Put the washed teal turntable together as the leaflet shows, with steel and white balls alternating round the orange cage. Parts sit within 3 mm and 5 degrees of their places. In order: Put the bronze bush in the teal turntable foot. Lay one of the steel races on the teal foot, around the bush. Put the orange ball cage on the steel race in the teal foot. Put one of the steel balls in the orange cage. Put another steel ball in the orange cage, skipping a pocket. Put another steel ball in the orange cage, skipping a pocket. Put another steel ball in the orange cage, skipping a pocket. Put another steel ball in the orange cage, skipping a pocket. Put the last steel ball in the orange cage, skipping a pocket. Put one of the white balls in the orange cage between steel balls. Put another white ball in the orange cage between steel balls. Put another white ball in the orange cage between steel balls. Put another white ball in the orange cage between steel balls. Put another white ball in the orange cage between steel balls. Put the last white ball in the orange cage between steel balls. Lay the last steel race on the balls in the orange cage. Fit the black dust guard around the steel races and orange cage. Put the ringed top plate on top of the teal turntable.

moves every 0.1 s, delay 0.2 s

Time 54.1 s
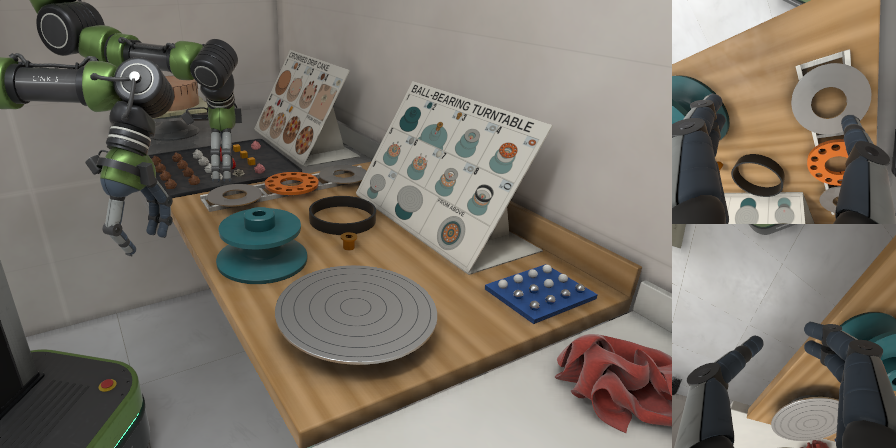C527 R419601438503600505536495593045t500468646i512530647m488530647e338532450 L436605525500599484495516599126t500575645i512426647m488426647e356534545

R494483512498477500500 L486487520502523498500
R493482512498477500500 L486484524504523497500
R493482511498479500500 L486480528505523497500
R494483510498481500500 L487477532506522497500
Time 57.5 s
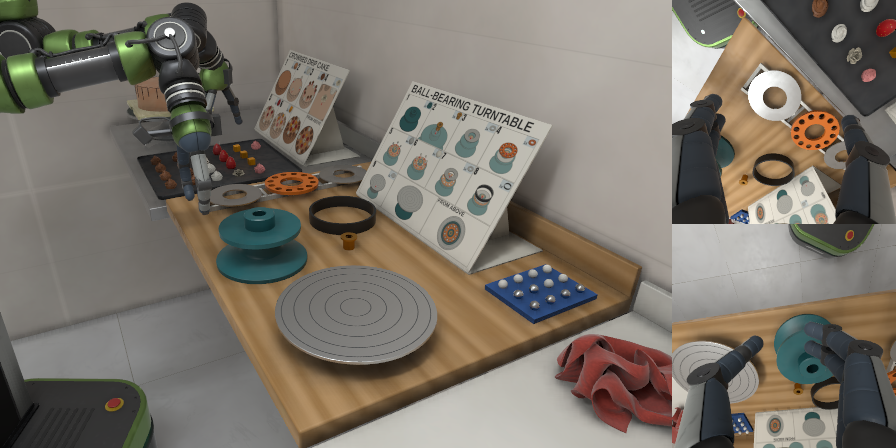C527 R445588447500600500457500590045t500468646i512530647m488530647e357537432 L431588549500600500541500591126t500575645i512426647m488426647e338541533

B551447566
B551447566
B550448566
B549449565
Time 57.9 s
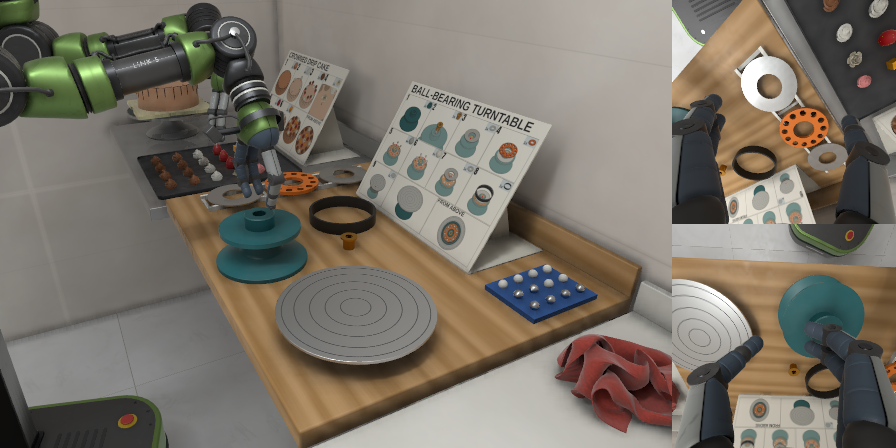C527 R470588452500600500440500580045t500468646i512530647m488530647e386537421 L437588550500600500523500597126t500575645i512426647m488426647e349541517

B547451562
B544454558
B540457553
B536460548
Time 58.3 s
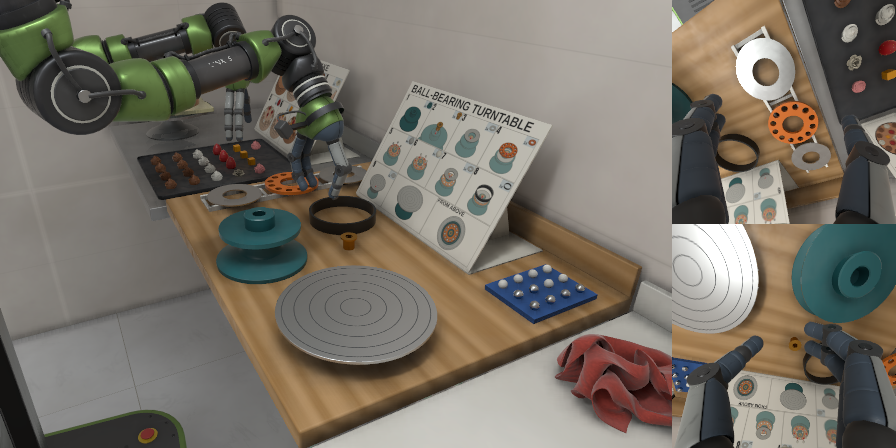C527 R494588462500600500426500568045t500468646i512530647m488530647e417537415 L443588552500600500504500600126t500575645i512426647m488426647e362541502

B532465543
L498499500 B527471537
B521476530
B516482522
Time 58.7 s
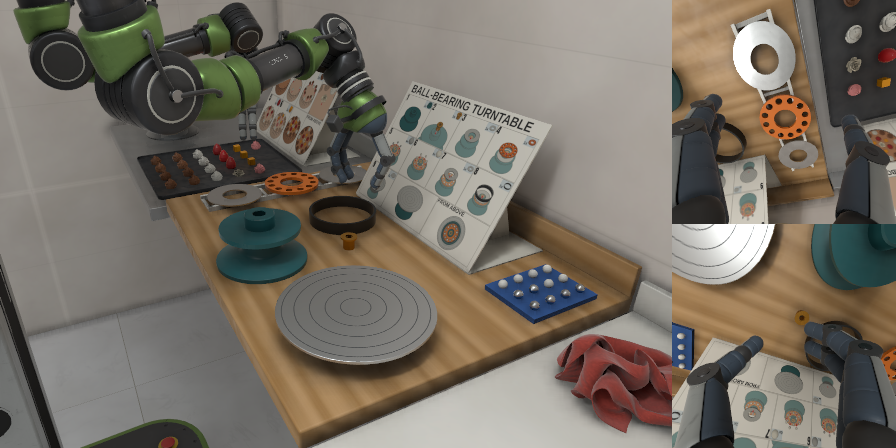C527 R511589472500600500417500556045t500468646i512530647m488530647e441537415 L447588554500600500490500599126t500575645i512426647m488426647e374541493

B511488514
B505494507
hold
hold
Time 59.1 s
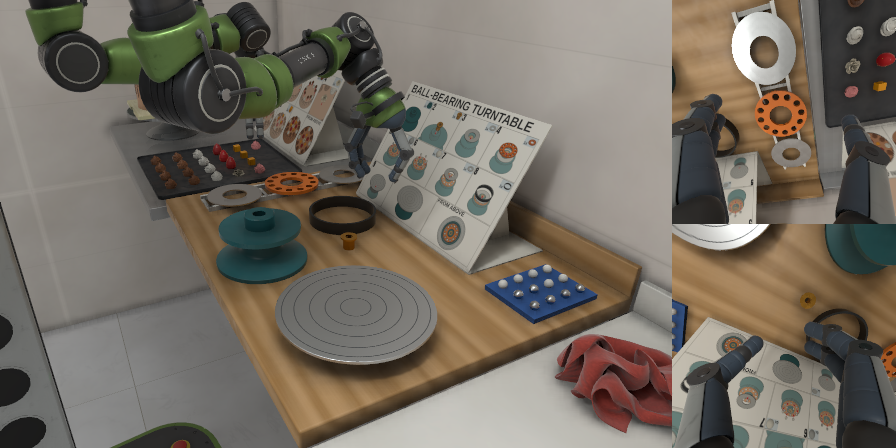C527 R518589478500600500414500550045t500468646i512530647m488530647e452537416 L449588555500600500483500598126t500575645i512426647m488426647e380541490

hold
hold
hold
hold
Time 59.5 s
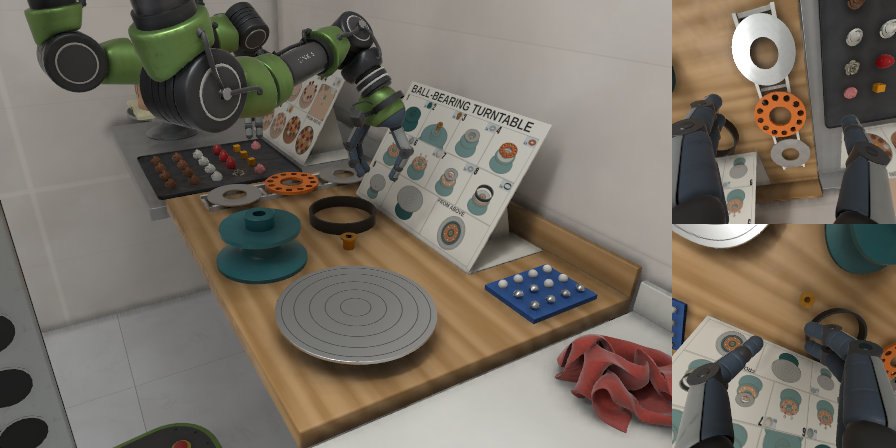C527 R517588478500600500413500550045t500468646i512530647m488530647e453537416 L448588555500600500482500598126t500575645i512426647m488426647e381541489

hold
hold
hold
Lt500501500i500499500m500499500
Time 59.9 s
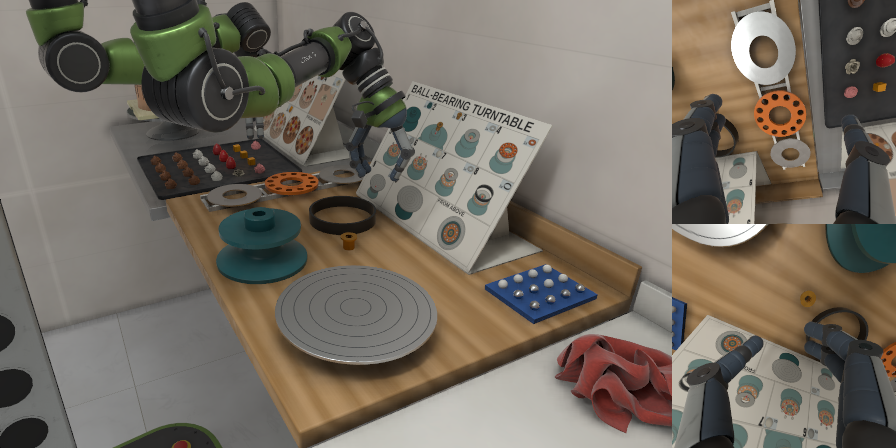C527 R518589478500600500413500550045t500468646i512530647m488530647e453537416 L449588555500600500482500598126t500575645i512426647m488426647e381541489

Lt500507497i500493497m500493497
Lt500517490i500483491m500483491
Lt500523484i500477485m500477485
Lt500521485i500479485m500479485
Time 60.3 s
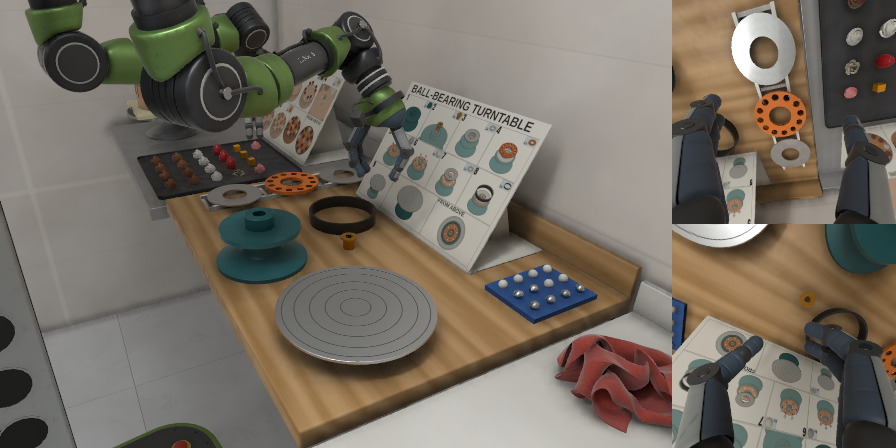C527 R518588478500600500413500550045t500468646i512530647m488530647e453537416 L449588555500600500482500598126t500577645i512424646m488424646e381541489

hold
hold
hold
Lt500500499
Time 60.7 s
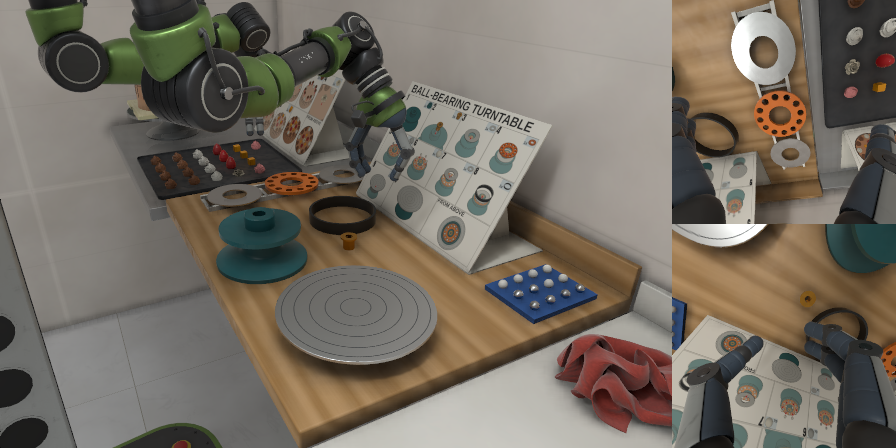C527 R518588478500600500413500550045t500468646i512530647m488530647e453537416 L449588555500600500482500598126t500602628i512401631m488401631e381541489

R499501500 Lt500492505i500508505m500508505
R496506500500499500500 Lt500487509i500513509m500513509
R491513501500498501500 Lt500488508i500513508m500513508
R484523502501497501500 Lt500493505i500506504m500506504
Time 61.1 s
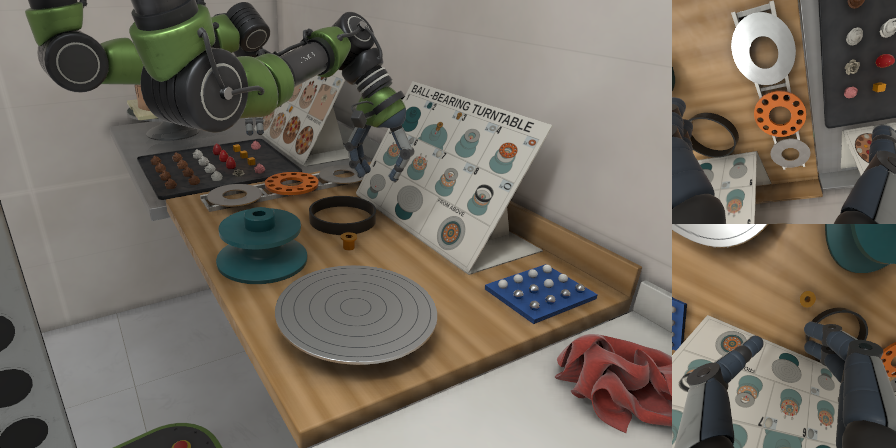C527 R518589478500600500413500550045t500468646i512530647m488530647e453537416 L449588555500600500482500598126t500599630i512403632m488403632e381541489

R479532503501496501500 Lt500492505i500507504m500507504
R475541504501496501500 Lt500498502i500503502m500503502
R475546504501496501500 Lt500495502i500505502m500505502
R478546504501496501500 Lt500488506i500510505m500510505
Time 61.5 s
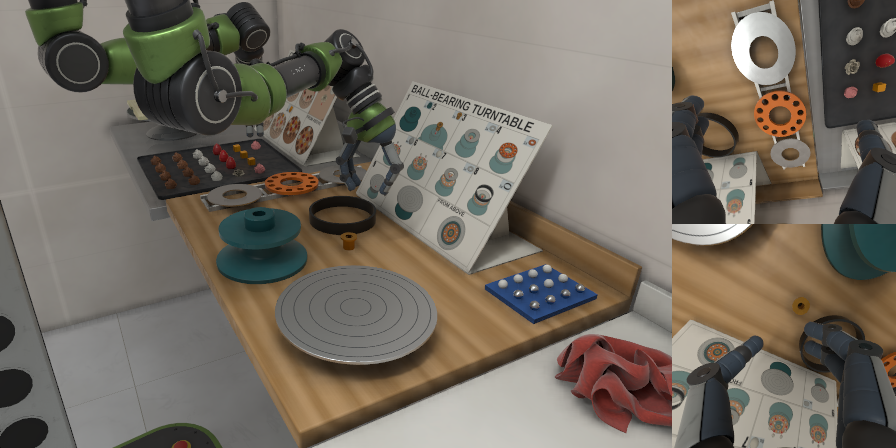C527 R512597480499600501412499547045t500468646i512530647m488530647e451538415 L449588555500600500482500598126t500587638i512413639m488413639e381541489

R484541503501497501500 Lt500499500i500500501m500500501
R491531501 Lt500503499
R496521500 Li500496498m500496498
hold
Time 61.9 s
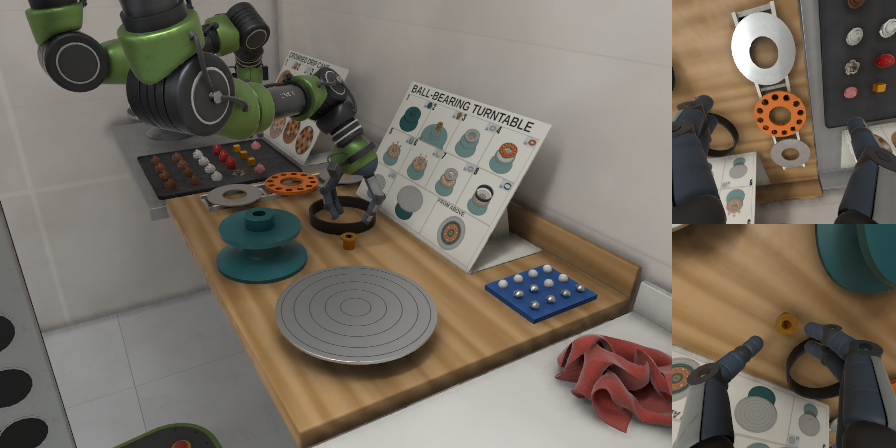C527 R505613481497600501410497543045t500468646i512530647m488530647e449538414 L449588555500600500482500598126t500582641i512418642m488418642e381541489

hold
R499500499
hold
hold
hold
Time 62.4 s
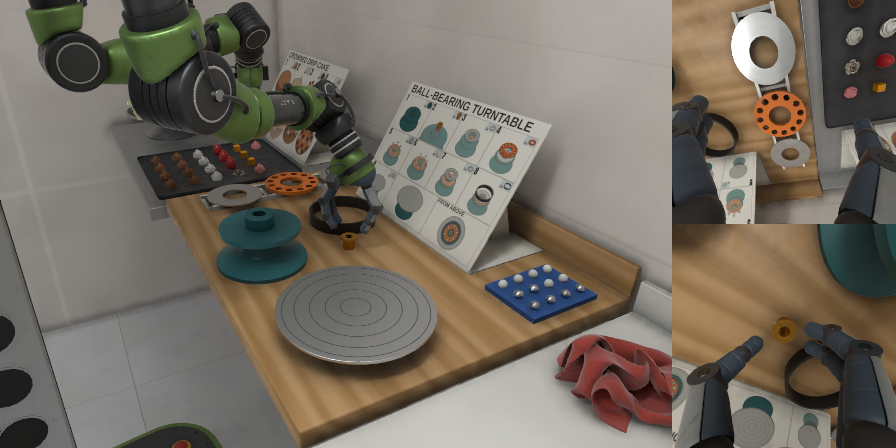C527 R505617481497600501410497543045t500468646i512530647m488530647e450538415 L449588555500600500482500598126t500586639i512415640m488415640e381541489

hold
R500503499
R500508499
R500511499
R500512499
R500511499
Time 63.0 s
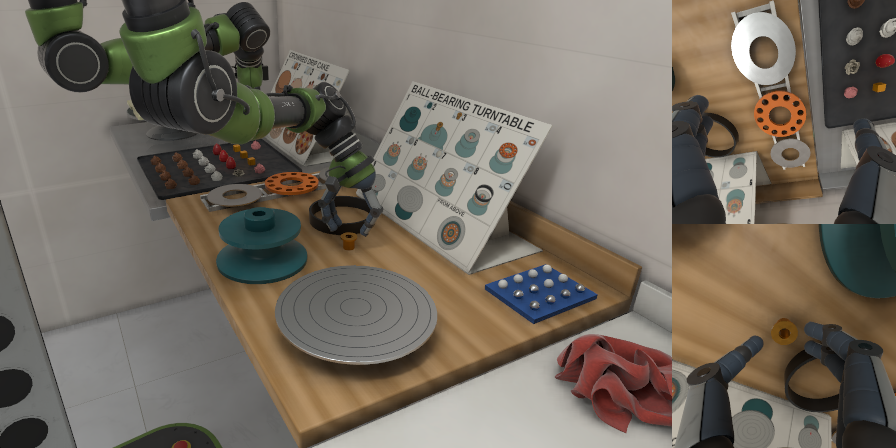C527 R505619481497600501410497543045t500468646i512530647m488530647e450538416 L449588555500600500482500598126t500586639i512415640m488415640e381541489

R499510499
R499507500
hold
hold
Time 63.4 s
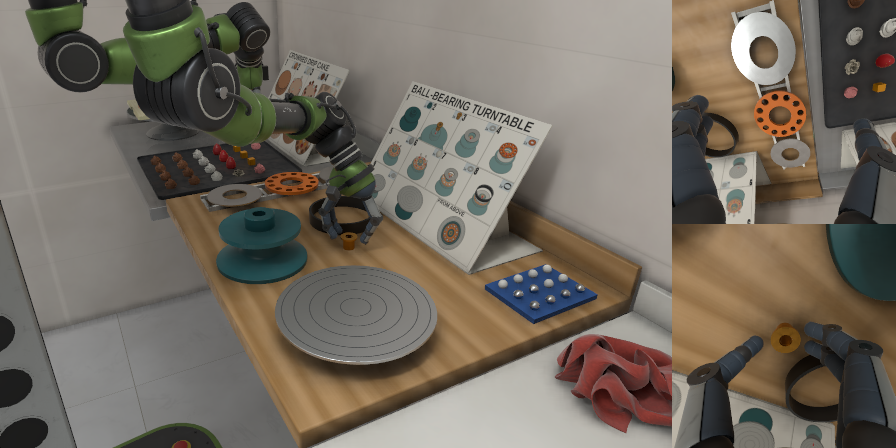C527 R505623481497600501410497543045t500468646i512530647m488530647e450537417 L449588555500600500482500598126t500586639i512415640m488415640e381541489

hold
Rt500504500i500496500m500496500
Rt500505500i500495500m500495500
Rt500505500i500495500m500495500
Rt500505500i500495500m500495500
Rt500505500i500495500m500495500
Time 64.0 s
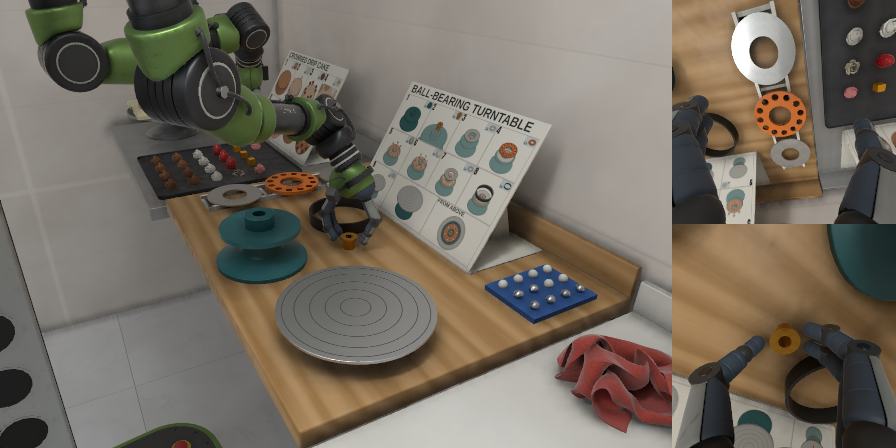C527 R505624481497600501410497543040t500471646i512528647m488528647e451537417 L449588555500600500482500598126t500586639i512415640m488415640e381541489

Rt500505500i500495500m500495500
Rt500505500i500495500m500495500
Rt500501500i500495500m500499500
Rt500506498i500496499m500496499
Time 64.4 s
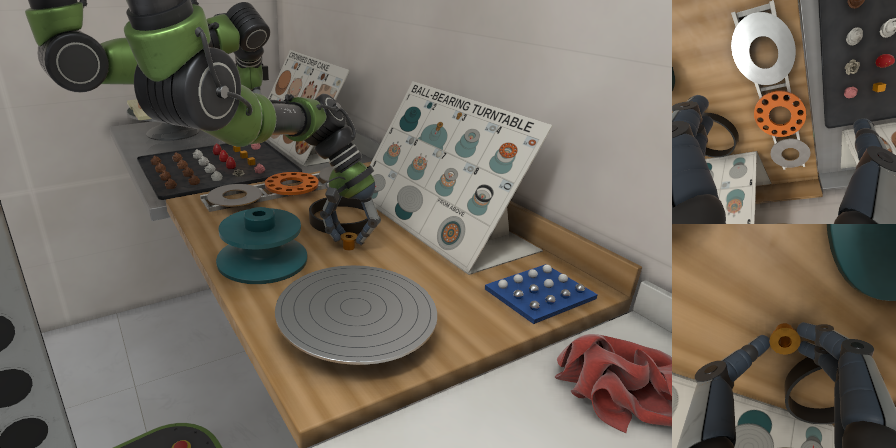C527 R505624481497600501410497543029t500476646i512522647m488522647e451537417 L449588555500600500482500598126t500586639i512415640m488415640e381541489

Rt500511496i500492497m500491497
R499498499t500516494i500489496m500488496
R498490498500499500500i500489496
R494480498500498500500t500515495i500488496m500488496
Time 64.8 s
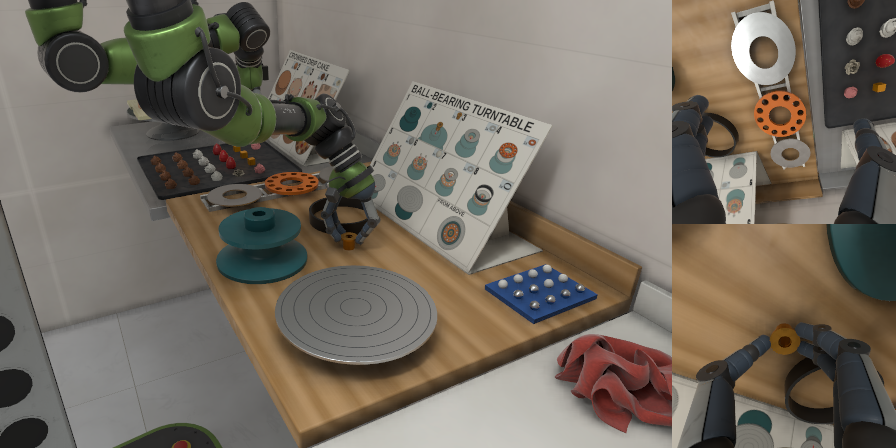C527 R505624481497600501410497543026t500478645i512521647m488521647e451537417 L449588555500600500482500598126t500586639i512415640m488415640e381541489

R484470495500496500500
R471463492500494500500
R460459488500493500500
R454459486500493500500
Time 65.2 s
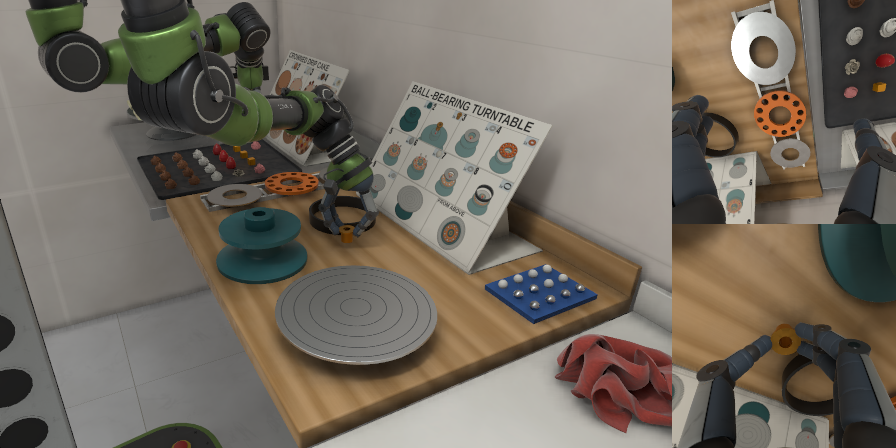C527 R503618481497600501409497541024t500479645i512520647m488521647e448538414 L449588555500600500482500598126t500586639i512415640m488415640e381541489

R451460485500492500500
R449463485500492500500
R447466485500492501500
R446470484500492501500
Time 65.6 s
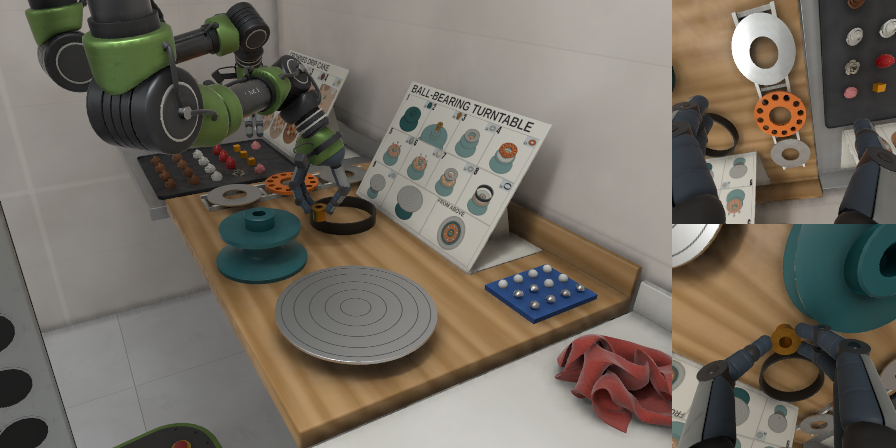C527 R488604477498600501406497533024t500479645i512520647m488521647e441541402 L449588555500600500482500598126t500586639i512415640m488415640e381541489

R451480486500492501500
R458491488500492501500
R472504492499494501500
R484512495
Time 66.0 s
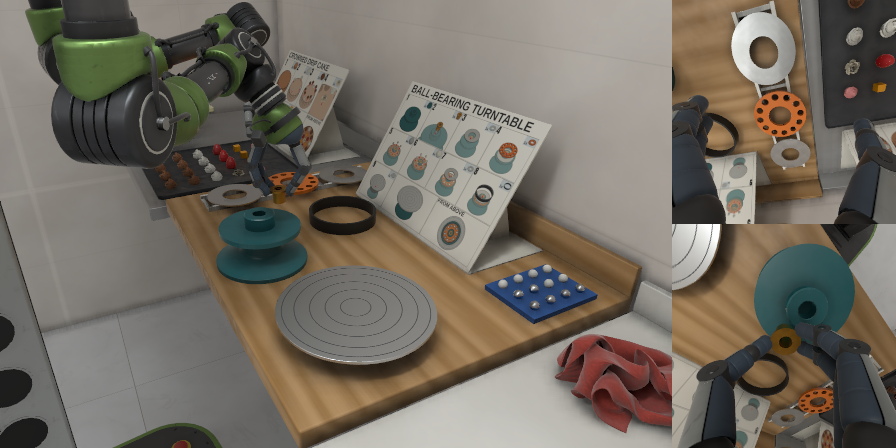C527 R470593471498600501403497523024t500479645i512520647m488521647e437541390 L449588555500600500482500598126t500586639i512415640m488415640e381541490

R494512498
hold
hold
hold
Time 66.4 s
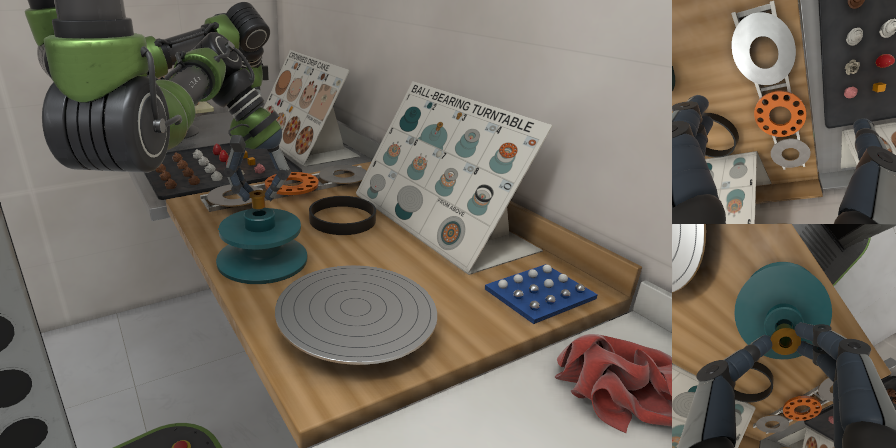C527 R462596469497600500402497518024t500479645i512520647m488521647e437541387 L449588555500600500482500598126t500586639i512415640m488415640e381541490

hold
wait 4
R500501499
R500503499501499501500
R500504499
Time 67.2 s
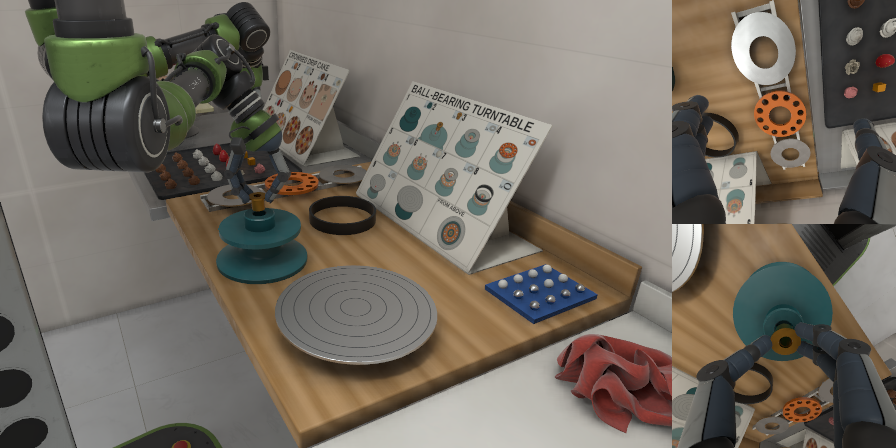C527 R462597470497600500402497518024t500479645i512520647m488521647e437541387 L449588555500600500482500598126t500586639i512415640m488415640e381541490

R500505499
R500504499
R499504499
R499504500
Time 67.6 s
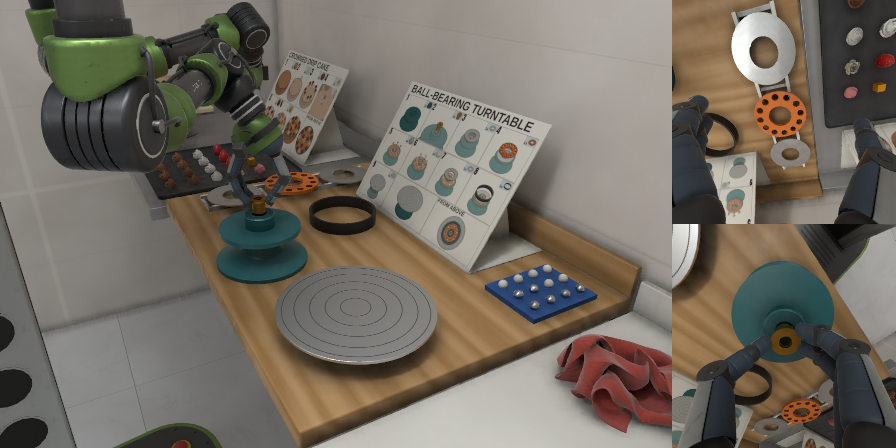C527 R463598469496600501402496517024t500479645i512520647m488521647e437541386 L449588555500600500482500598126t500586639i512415640m488415640e381541490

R499504500
R500505500
R500505499
R499506499
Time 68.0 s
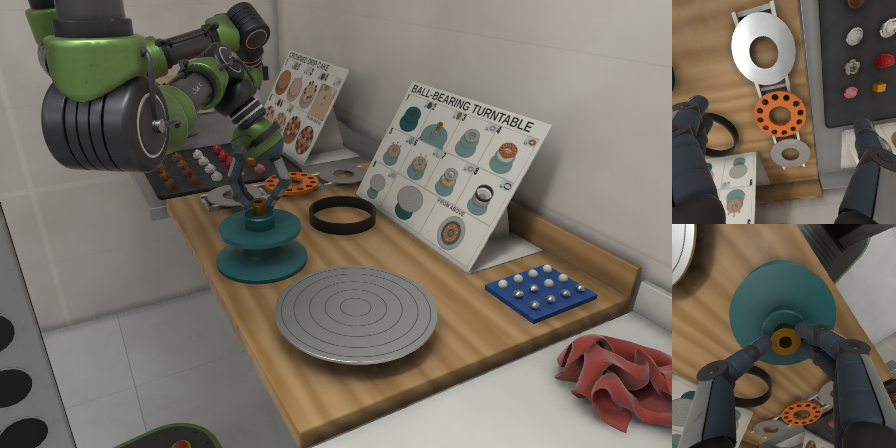C527 R463600470496600501402496517024t500479645i512520647m488521647e437541386 L449588555500600500482500598126t500586639i512415640m488415640e381541490

R499505499t500513496i500487495m500487496
R499504499
hold
hold
